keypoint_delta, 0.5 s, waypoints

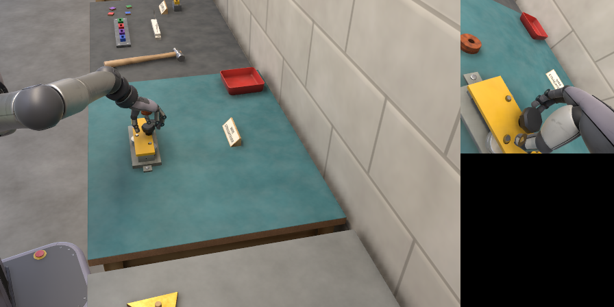R -225 763 1130, -1 100 0, 90 1 44, 46, tips 13 10 104, 20 68 105, 5 69 105, -8 34 55. Base. Camera 830, 1 60 80, 100 -1 0

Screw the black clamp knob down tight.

R499499501515502478492500523t500500500i500500500m500501500r500500500 B500500500
